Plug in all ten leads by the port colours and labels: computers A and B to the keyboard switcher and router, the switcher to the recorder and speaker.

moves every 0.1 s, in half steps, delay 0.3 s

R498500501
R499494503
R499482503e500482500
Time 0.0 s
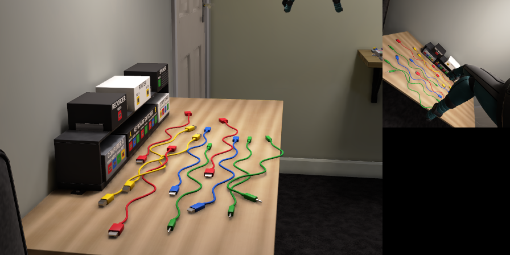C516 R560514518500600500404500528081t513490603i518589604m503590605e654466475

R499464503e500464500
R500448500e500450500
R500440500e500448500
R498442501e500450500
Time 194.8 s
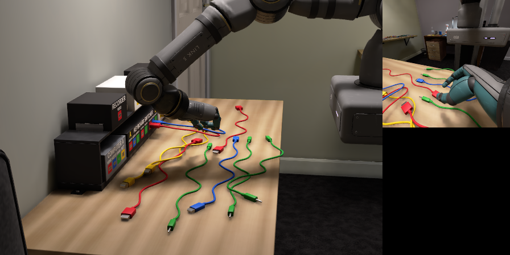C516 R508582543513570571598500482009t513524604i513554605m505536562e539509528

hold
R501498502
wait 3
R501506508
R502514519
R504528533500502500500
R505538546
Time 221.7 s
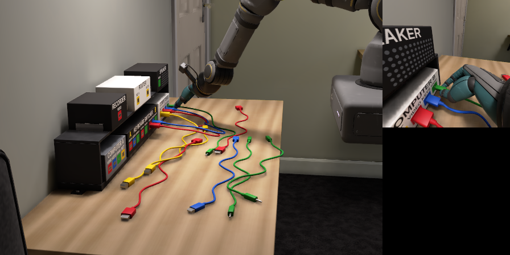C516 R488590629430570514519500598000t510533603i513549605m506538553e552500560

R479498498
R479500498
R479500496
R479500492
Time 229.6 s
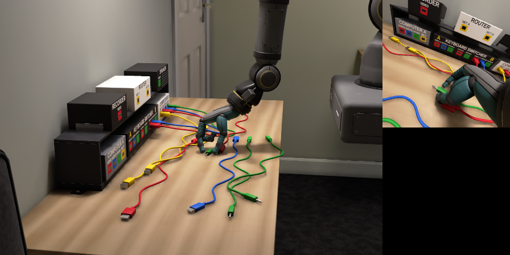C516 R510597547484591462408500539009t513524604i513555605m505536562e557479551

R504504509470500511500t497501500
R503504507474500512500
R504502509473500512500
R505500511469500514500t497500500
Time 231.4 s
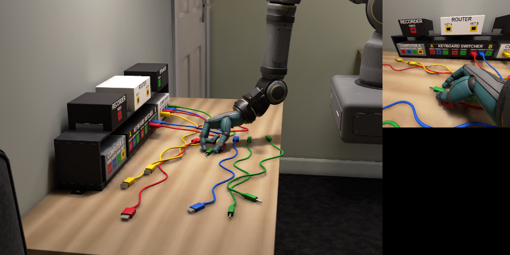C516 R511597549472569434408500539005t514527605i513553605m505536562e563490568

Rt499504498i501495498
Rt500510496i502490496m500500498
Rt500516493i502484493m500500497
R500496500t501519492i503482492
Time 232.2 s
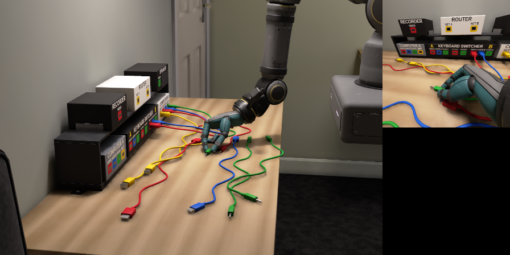C516 R510597549472569434408500539000t514532604i513548605m505536560e563490568

R493454534499532503500
R491470544499540503500m500500497
R492484545499542503500i501491497
R490494546501544502500
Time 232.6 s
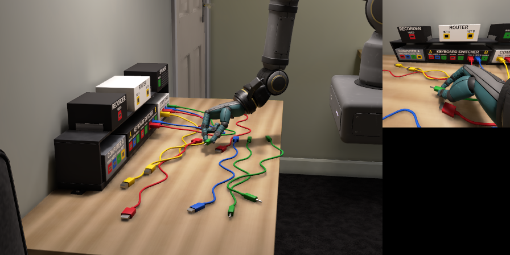C516 R510590550468570435410500544000t514531604i514549605m505536557e565483566

R492498545501544502500m500501498
R490498546501544502500
R492498545501544502500
R489496544501544502500
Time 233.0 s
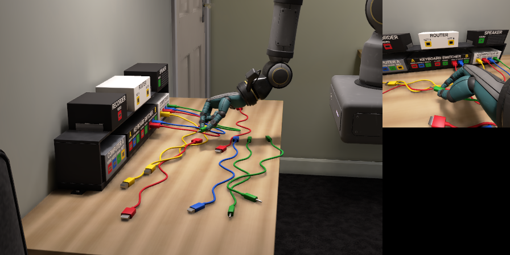C516 R508586558454569444422499563000t514531604i514549606m505536554e567480565

R489496544501544502500
R489496544501544502500
R489498544501544502500
R489498543503544501500
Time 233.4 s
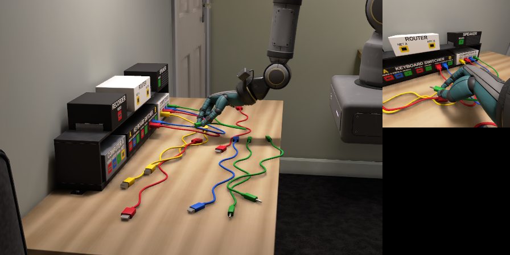C516 R506586568438568461445498584000t514531604i513549605m505538553e566480564

R489498543503544501500
R489498543502544499500t501510497i502490497
R488498545501544502500t501509497i501491497
R479500547501544502500
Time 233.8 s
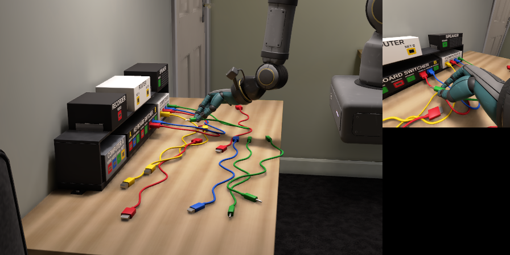C516 R504585575430567478467497594000t514531604i513549605m505538553e564480562

R466504546501542502500
R452512539502534499500t501510497i502490497
R443520530502524499500t501512496i502488496
R444522521t501514495i502486495
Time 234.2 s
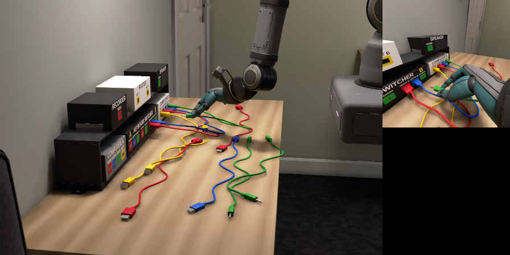C516 R501585585426567501497496600000t514531604i513549606m505537553e560482559

R451518513t501515494i502484493
R467512509t501513495i502486494
R478508505t501508497i502491497
R490504502
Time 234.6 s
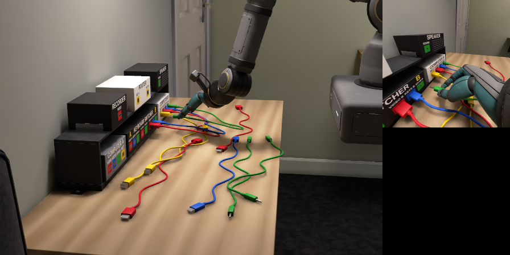C516 R493587591427567513514495599000t514531604i513549606m505537553e555488557

Rt501509497
hold
hold
R496500502500502500500
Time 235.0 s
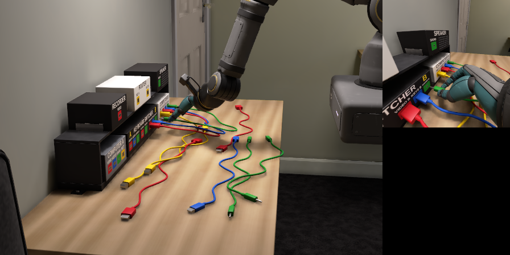C516 R487590593427567514515495599000t514531604i513548605m505537553e553491556

R492500501
R488502503
R488502503
R490500502
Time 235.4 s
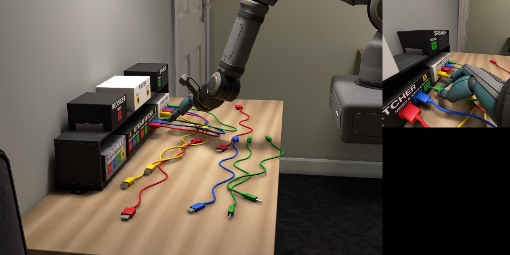C516 R487590593427567514515495599000t514531604i514549606m505537553e553492556

hold
R495498502
R495500502
R495500502
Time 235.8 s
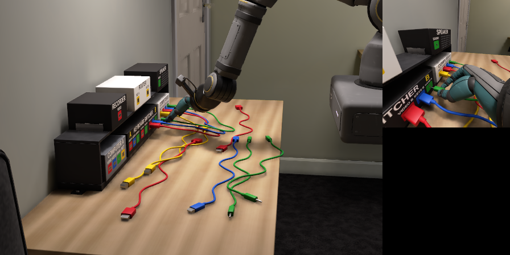C516 R484590593427567515515495599000t514531604i514549606m505537553e552493556

R494500501
Rt501510497i501490496
Rt502512496i502488495
Rt502513496i502486495
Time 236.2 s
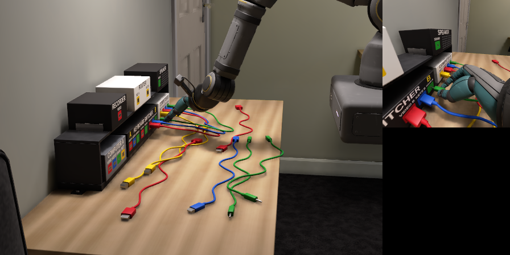C516 R484590594427567515516495599000t514531604i514549606m505537553e552493556

Rt502515494i502485494
Rt503517494i503483493
Rt503519493i504481492
R496500500t504526487i504473485
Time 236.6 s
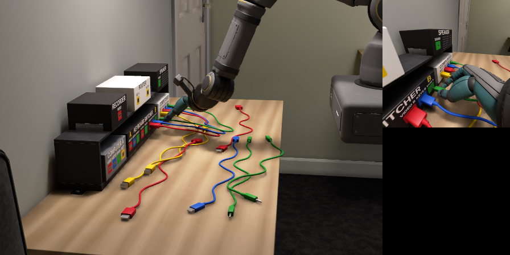C516 R483590594427567515516495599000t514531604i514548605m505537553e552493556

R493500499t504531483i501468480
R491500500t506532482
R491500500
R488500499
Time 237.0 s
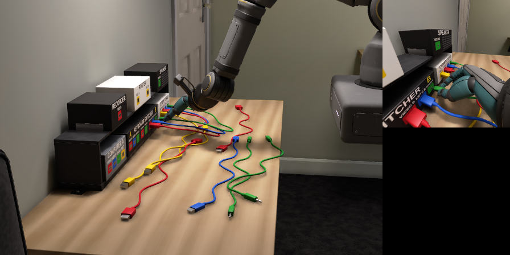C516 R484590594427567515516495599000t514532604i516548606m505537553e552493556

R486500498
R486500498
R488500497
R486498498498500501500
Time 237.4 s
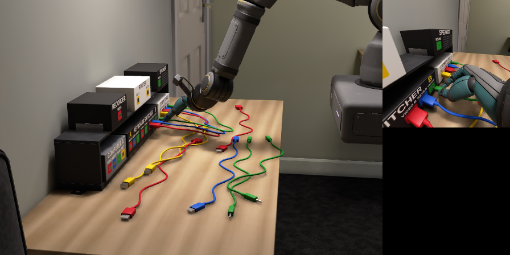C516 R483590594427567515516495599000t514533604i513548605m505537553e551493556

R483500497
R482500499
R482500499
R480500500
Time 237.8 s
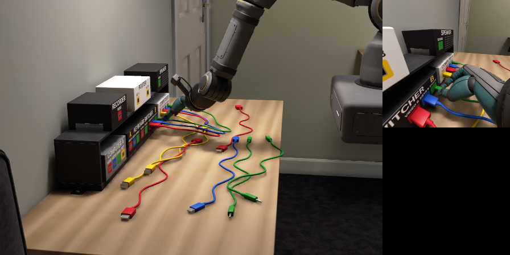C516 R482590593427567515516495599000t515533604i513548605m505537553e551494555

R478500501
R478500501t503531482
hold
R480502500
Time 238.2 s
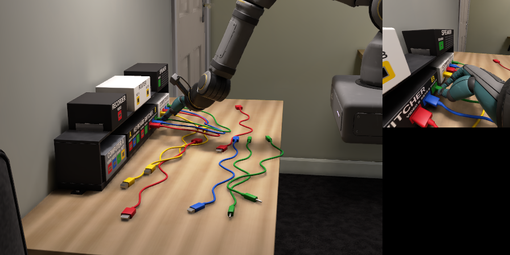C516 R481590593428567515516496599000t515533604i513548605m505537553e551494555

hold
hold
hold
R488500497
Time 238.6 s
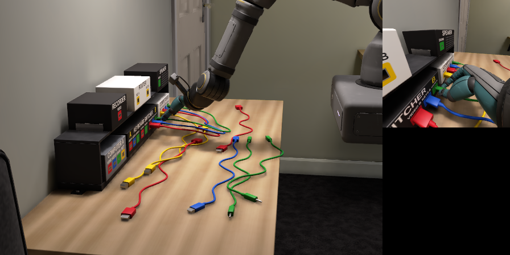C516 R481590593428567515517496599000t512533604i513549605m505537553e551494555

hold
hold
hold
R486500498
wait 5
R490500498t502517493i503482493
R493500499t500499500i500499500
R494500501i499501500
Rt500498500i498501499
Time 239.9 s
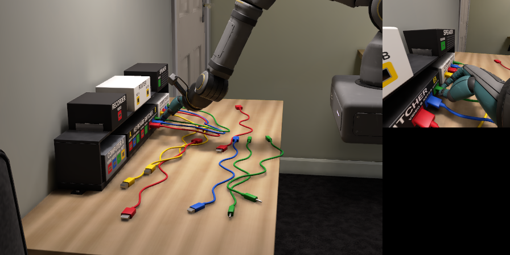C516 R480590594428567515517496599000t512533604i513549605m505537553e551494555

Rt500498500i499501499
Rt501497500i500501500
Rt500498500i500502500
hold
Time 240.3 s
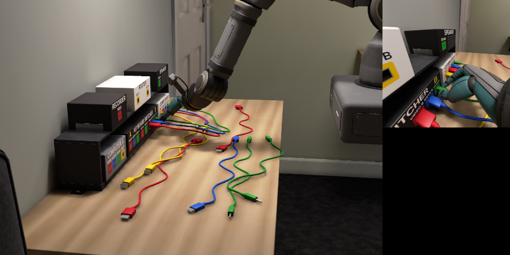C516 R480590593427567515516496599001t511531604i513552606m505537553e551494555

Rt500498500
R502498499i500499500
R504494500
R510486498t500493500i500501500m500500502
R520472495t500491501i500504500m500499504
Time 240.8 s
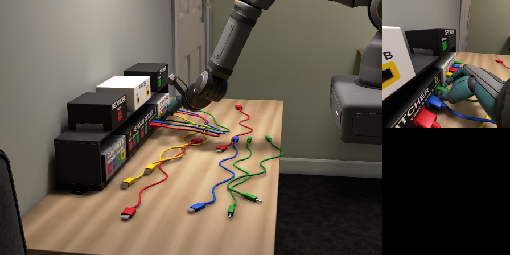C516 R479590593427567515516496599003t512530604i513554606m505537553e551494555

R528460489502498499500t501494501m500499507
R533450472506490499500m500500504
R531448451508480499500m500500503
R516462429513470499500m500500502
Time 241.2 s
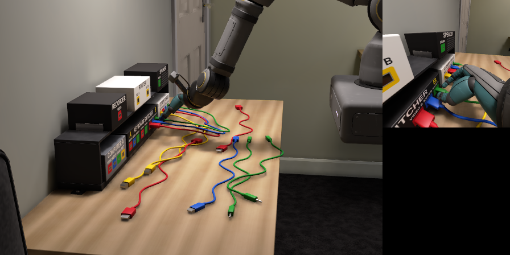C516 R480588593427567514516496599007t512526604i513554606m505537553e552492555

R499478419514464498500
R486494412515460500500m500500502
R482500412513458501500m500500502
R481500410512456501500
